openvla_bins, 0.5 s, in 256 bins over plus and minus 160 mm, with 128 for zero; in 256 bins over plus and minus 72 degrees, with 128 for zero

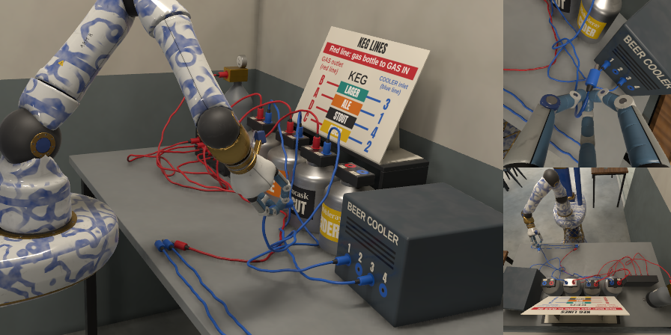R 46 79 1317, 41 59 69, 67 32 -67, 0, tips 0 -10 146, 8 6 145, -3 3 146. Base. Camera 1478, 6 -94 -33

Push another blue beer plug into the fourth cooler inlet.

178 191 100 129 150 133 0 128 128 128 128 128 128 128 128 128 128 128 128
